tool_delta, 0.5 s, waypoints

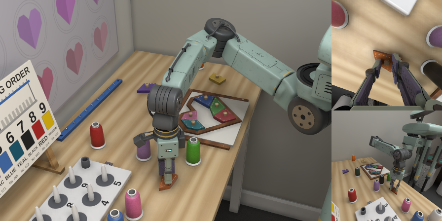R -10 797 822, 0 100 0, -11 0 99, 25. Base. Camera 829, -1 58 82, 100 2 0

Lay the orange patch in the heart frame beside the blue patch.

R500500501500501500475 B500500500
